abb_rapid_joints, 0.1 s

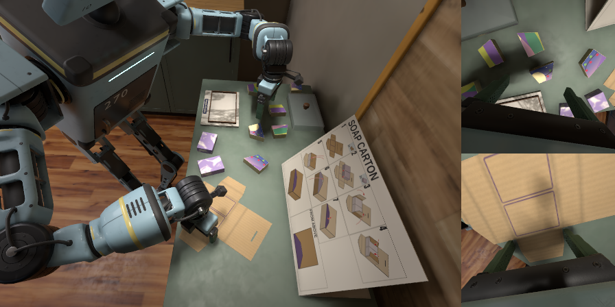R joints 96 41 -79 102 72 -89 -24, 501 -200 12, 0 0 -100, 99 -12 0, 98. L joints 105 52 -70 109 -96 101 -125, 491 267 141, 0 0 -100, 0 -100 0, 110. Torso joints 371. Base. Camera 673 -382 695, -26 55 -79, 87 49 5
T_ROB_R: MoveAbsJ [96.0,41.2,-79.4,101.8,71.8,-88.6,-24.1], vmax, fine, tool0;
T_ROB_R: g_MoveTo 98.2;
T_ROB_L: MoveAbsJ [105.1,51.9,-70.0,108.9,-95.8,101.2,-125.0], vmax, fine, tool0;
T_ROB_L: g_MoveTo 110.0;
Set_torso [370.5];
Set_base [0.0,0.0,0.0];

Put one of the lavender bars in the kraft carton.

T_ROB_R: MoveAbsJ [95.5,40.1,-79.2,102.8,71.1,-89.2,-18.3], vmax, fine, tool0;
T_ROB_R: g_MoveTo 98.0;
